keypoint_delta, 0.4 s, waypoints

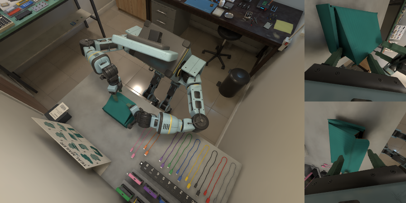R -238 888 486, 4 98 -20, 18 19 96, 73. L -149 924 390, -50 64 58, -40 -76 50, 76. Base. Camera 1883, -1 90 44, 100 1 0

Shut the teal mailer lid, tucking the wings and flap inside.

R514508472470513529498496524 L499506500499498502504504498 B500500500
